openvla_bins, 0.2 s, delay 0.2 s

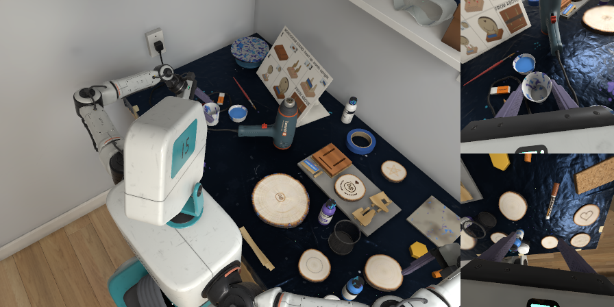R 498 369 987, -33 62 71, 27 78 -56, 112. L -76 -168 1531, 66 49 57, -10 81 -58, 69. Base. Camera 1197, 0 -59 -81

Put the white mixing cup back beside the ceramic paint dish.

128 128 128 128 128 128 223 128 128 128 128 128 128 197 128 128 128
